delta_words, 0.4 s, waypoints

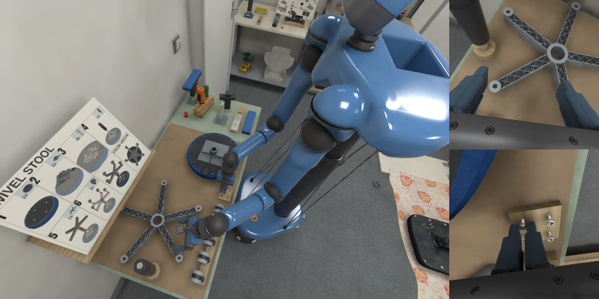R 68 1088 478, -9 94 -33, 96 0 -27, 10. L -120 904 195, -64 77 0, 1 0 100, 94. Base. Camera 1129, 6 82 57, 100 -7 0

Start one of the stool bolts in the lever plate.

R left 1 up 10 away 1 tipaway 0 close 10 L right 0 B500500500
